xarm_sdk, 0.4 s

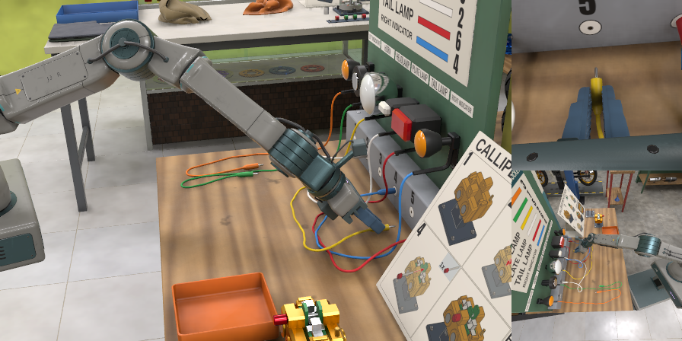R 746 -409 22, 67 -20 -72, -26 -96 2, 11. Camera 128 -1277 639, 36 83 -43, 91 -41 -3
arm.set_servo_cartesian([745.9, -408.9, 21.8, 178.1, -44.3, -14.0])
arm.set_gripper_position(82)

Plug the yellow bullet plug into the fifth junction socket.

arm.set_servo_cartesian([764.0, -412.2, 48.8, 178.3, -41.4, -12.7])
arm.set_gripper_position(0)
